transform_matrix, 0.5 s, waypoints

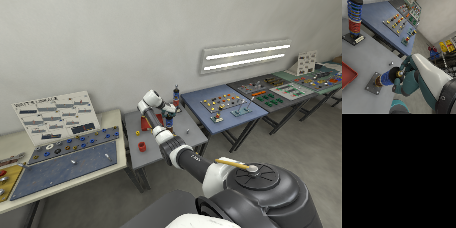R 555 -341 247, 0 0 -100, -17 -98 0, 16, tips 17 25 107, 17 69 108, 6 43 74, -10 40 66, -21 39 60. Base. Head -32 43. Camera 63 -47 807, 62 -39 -68, -53 -85 0
matrix: 0.985 -0.175 -0.001 0.555 -0.175 -0.985 -0.002 -0.341 -0.001 0.002 -1.000 0.247; gripper: 0.016; thumb: 0.017 0.025 0.107; index: 0.017 0.069 0.108; middle: 0.006 0.043 0.074; ring: -0.010 0.040 0.066; little: -0.021 0.039 0.060
base: 0.000 0.000 0.000
head: -0.560 0.749

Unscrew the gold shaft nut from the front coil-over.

matrix: 0.994 -0.113 -0.001 0.556 -0.113 -0.994 0.004 -0.341 -0.002 -0.004 -1.000 0.247; gripper: 0.007; thumb: 0.017 0.030 0.107; index: 0.018 0.060 0.108
base: 0.000 0.001 0.001
head: -0.558 0.749
